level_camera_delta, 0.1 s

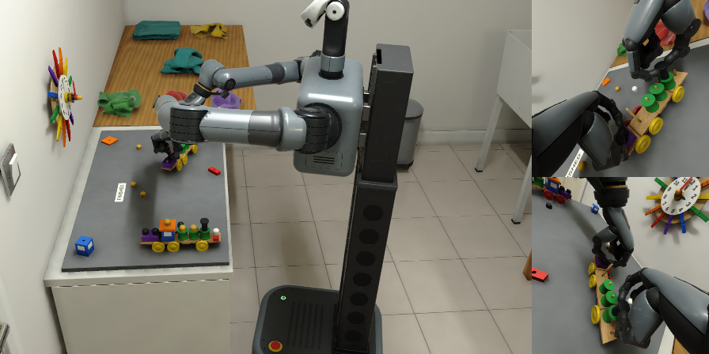R -236 985 1744, -2 100 0, -85 -1 -53, 4, tips 13 32 105, 25 61 108, 6 45 64, -14 42 57. L -288 1008 1618, 0 100 1, 78 1 -62, 4, tips 16 -30 107, 25 -57 109, 6 -44 65, -13 -43 58. Base. Camera 1073, 1 55 83, 100 -3 0

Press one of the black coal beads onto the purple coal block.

R499500502500500498496t509526486i498472479m500500499r500501500 L498505497498500499496t506473486i498525481m500500500r500500500 B500500500
